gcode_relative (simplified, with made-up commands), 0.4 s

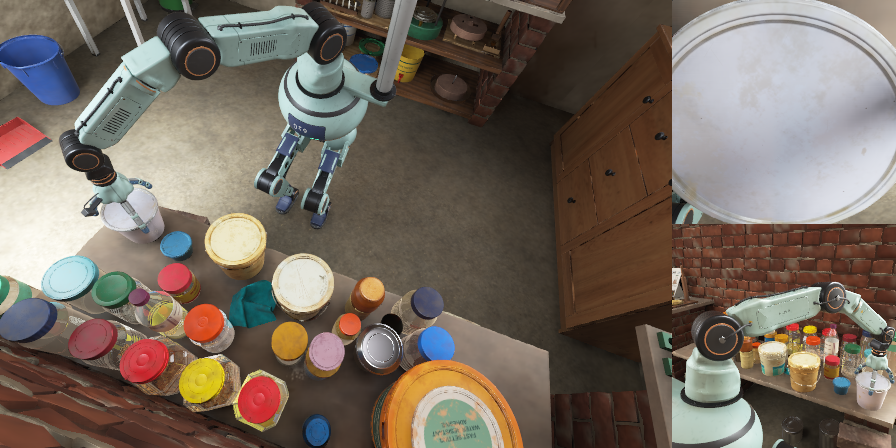R 554 -338 119, 0 1 -100, -41 -91 -1, 142, tips 0 -96 138, 80 45 141, -81 45 140. Base. Camera 828 327 977, -51 -8 -86, -37 92 13

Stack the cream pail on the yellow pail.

G91 G1 X0.9 Y3.3 Z31.1
M100 (thumb) 0.0 -9.3 -7.8
M100 (index) 9.3 5.6 -7.2
M100 (middle) -8.9 5.7 -7.4
